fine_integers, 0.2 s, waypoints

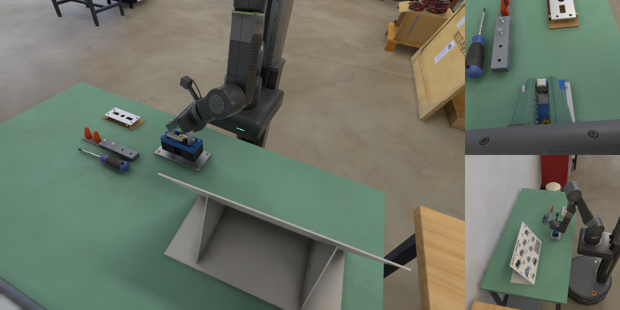R 391 -82 122, 4 -77 -63, -100 -5 0, 11. Base. Camera 852 330 612, -64 -28 -71, -46 88 7
39136,-8151,12152,17429,-16574,8328,1076,0,0,0

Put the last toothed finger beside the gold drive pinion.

39067,-8170,11619,17474,-16584,8330,0,-4,-2,1
